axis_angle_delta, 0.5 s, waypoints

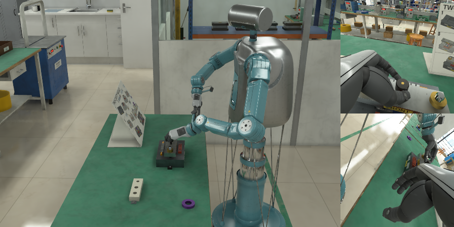R 320 -119 103, 0 2 -100, 14 99 2, 44, tips 15 17 125, 24 76 126, 7 77 126. L 459 188 107, 35 -62 -70, -87 -50 0, 16, tips 16 -25 124, 16 -67 125, 6 -45 63. Base. Camera 348 1991 983, 6 -93 -38, -100 -6 -1

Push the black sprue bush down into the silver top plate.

right position: 0.0 0.0 0.0; gripper: 4.4; thumb: 0.0 0.0 0.0; index: 0.0 0.0 0.0; middle: 0.0 0.0 0.0
left position: 0.1 -0.3 1.1; rotation: 0.87 0.50 0.01 25.0; gripper: 2.0; thumb: -0.1 0.4 0.0; index: -0.1 -0.5 0.0; middle: 0.0 0.0 0.6
base: 0.0 0.0 0.0
